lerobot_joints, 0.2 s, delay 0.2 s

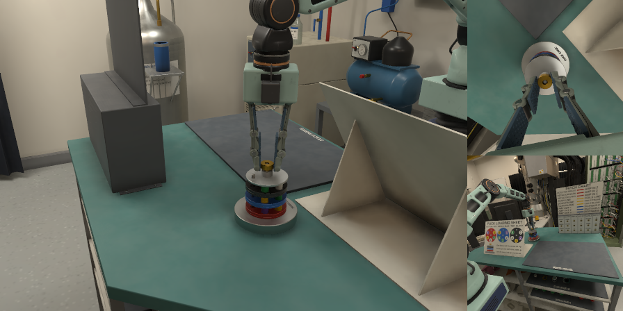R joints -17 62 -29 50 26 73 115, 697 59 135, 0 -1 -100, -86 51 -1, 25. Torso joints 445. Base. Camera 1080 687 470, -40 -82 -41, -90 44 0
{"j1.pos": -17.0, "j2.pos": 61.7, "j3.pos": -29.1, "j4.pos": 49.8, "j5.pos": 26.0, "j6.pos": 73.3, "j7.pos": 115.1, "grip.pos": 18, "t1.pos": 445.4, "forward.pos": 0.0, "left.pos": 0.0, "turn_left.pos": 0.0}

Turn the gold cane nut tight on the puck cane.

{"j1.pos": -18.3, "j2.pos": 61.9, "j3.pos": -32.1, "j4.pos": 50.1, "j5.pos": 28.6, "j6.pos": 73.9, "j7.pos": 133.4, "grip.pos": 12, "t1.pos": 445.6, "forward.pos": 0.0, "left.pos": 0.0, "turn_left.pos": 0.0}
